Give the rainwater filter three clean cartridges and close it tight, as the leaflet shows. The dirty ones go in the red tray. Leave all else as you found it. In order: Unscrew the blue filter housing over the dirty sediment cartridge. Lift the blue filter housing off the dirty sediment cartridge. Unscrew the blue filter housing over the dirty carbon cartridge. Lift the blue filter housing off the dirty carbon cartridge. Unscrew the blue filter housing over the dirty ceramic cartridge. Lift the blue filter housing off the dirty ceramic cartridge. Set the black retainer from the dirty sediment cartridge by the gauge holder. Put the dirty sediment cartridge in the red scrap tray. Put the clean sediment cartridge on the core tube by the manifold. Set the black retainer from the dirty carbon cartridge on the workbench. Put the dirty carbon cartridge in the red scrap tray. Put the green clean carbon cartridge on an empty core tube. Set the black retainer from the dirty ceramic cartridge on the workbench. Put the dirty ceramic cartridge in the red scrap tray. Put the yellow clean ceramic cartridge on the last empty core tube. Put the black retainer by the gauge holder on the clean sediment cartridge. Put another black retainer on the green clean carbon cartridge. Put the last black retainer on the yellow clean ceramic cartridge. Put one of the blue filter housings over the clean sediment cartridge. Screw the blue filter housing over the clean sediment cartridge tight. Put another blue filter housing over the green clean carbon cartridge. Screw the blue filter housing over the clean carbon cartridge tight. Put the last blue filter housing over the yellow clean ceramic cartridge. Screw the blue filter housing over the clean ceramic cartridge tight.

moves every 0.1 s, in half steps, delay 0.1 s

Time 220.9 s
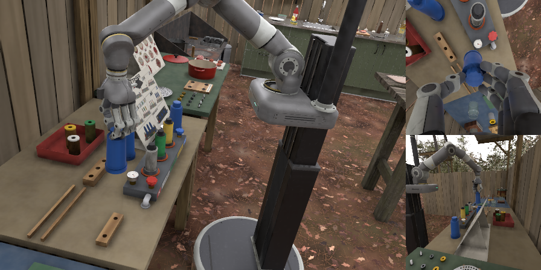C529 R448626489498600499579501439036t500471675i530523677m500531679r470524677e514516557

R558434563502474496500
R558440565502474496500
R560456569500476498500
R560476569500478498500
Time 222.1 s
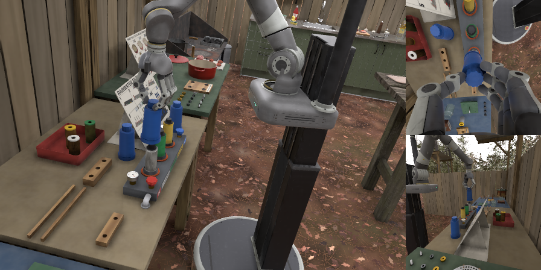C529 R471614514499600500594501467036t500471675i530523677m500531679r470524677e535498574

R506510499500494498500i500499500m500488497
R510526499500488500500
R506542499500482500500
R502550500500476500500
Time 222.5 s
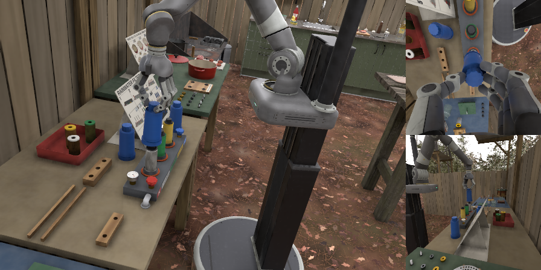C529 R472618514500600500596500473036t500471675i530522677m500531679r470524677e533500575

R500554500500476500500
R500554500500476500500
R500556500500478500500
R500556500500482500500
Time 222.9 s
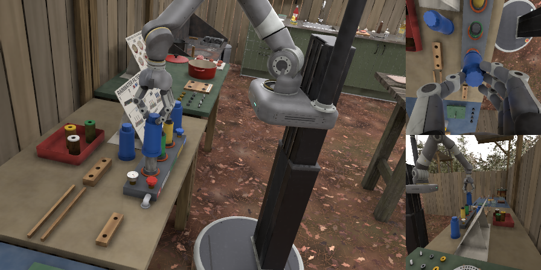C529 R472631514500600500600500492036t500471675i530522677m500531679r470524677e525507575

R500558500500490502500
R502556500
R502542500
R500526500e484518503
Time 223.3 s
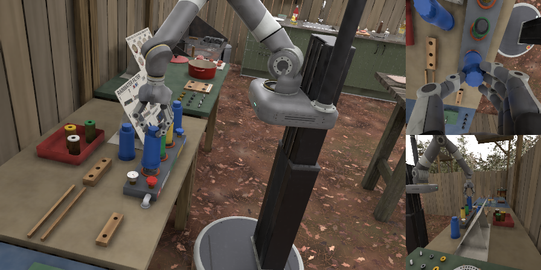C529 R472644514500600500600500498036t500471675i530522677m500531679r470524677e519512574

R500520500e488514505
R500516502
R496508500
R492502501
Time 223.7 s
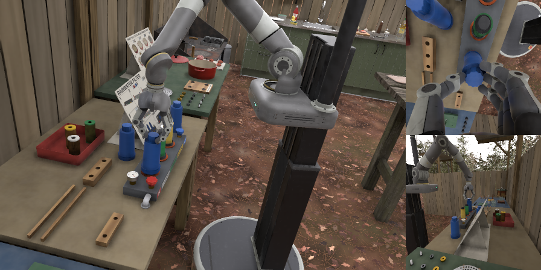C529 R471648514499600500600501498036t500469675i530522677m500529678r470524677e517515575

hold
hold
R500502500500544500500e509480469
R500502502500588500500
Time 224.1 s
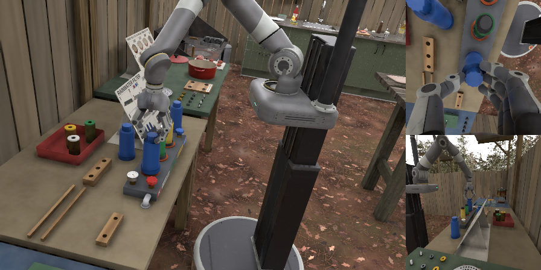C529 R471648514500600500600500493036t500471675i530522677m500530678r470524677e518513572

R500500502500602500500
R500500502500602500500
R500502502500602500500
R500502502500602500500
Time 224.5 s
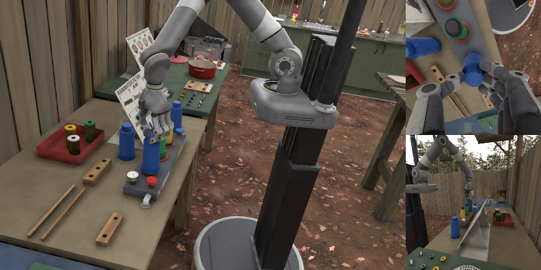C529 R471648515500600500558500419036t500471675i530522677m500530678r470524677e520509565

R500500502500602500500
R500500502502604500500
R502502500502606500500
R502502500500608500500
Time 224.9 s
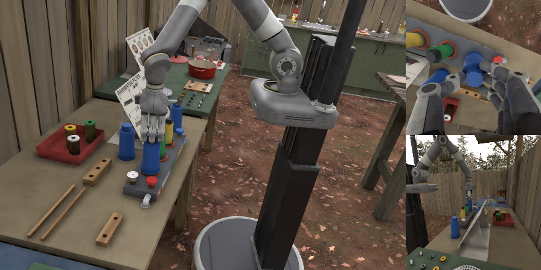C529 R471648515500600500491500400036t500471675i530522677m500531679r470524677e523506557

R500500500500608500500
R500500500500606500500
R500502500500606500500
R502502500502606500500
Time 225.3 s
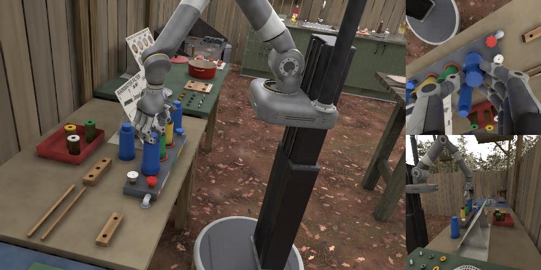C529 R472648514500600499420500440036t500471675i530522677m500530678r470524677e525504550

R500500500502606500500
R500500500500606500500
R500502500500606500500
R500502500500606500500
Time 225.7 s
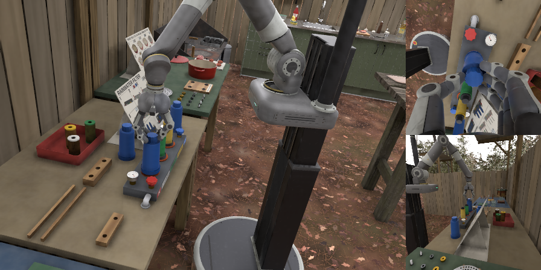C529 R472648514500600500402500519036t500471675i530522677m500530678r470524677e528502541

R500500500500606500500e509500469
R500500500500606500500
R500502500500606500500
R500502500500606500500
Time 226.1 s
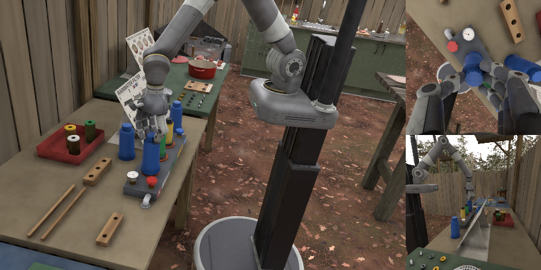C529 R471648514500600500448500585036t500471675i530522677m500530678r470524677e531502533

R498500500500606500500
R498502500500606500500
R498502500500606500500
R498500500500606500500e509508465
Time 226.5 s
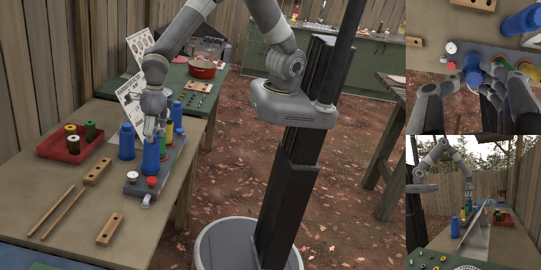C529 R471649514500600500538500592036t500471675i530522677m500530678r470524677e533503524

R498502502500606500500
R498502502500606500500
R500500502500606500500
R500502502500604500500
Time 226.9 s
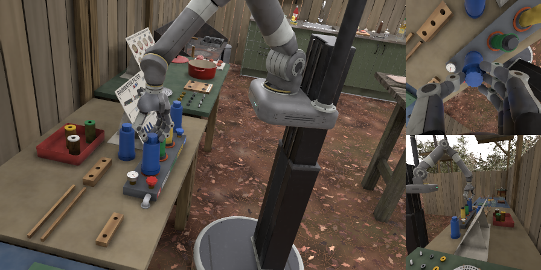C529 R471649514500600500590500543036t500471675i530522677m500530678r470524677e536505516

R500502502500590500500
R500500502502570500500
R500502502502558500500e511516463
R500502502500552500500e521532438
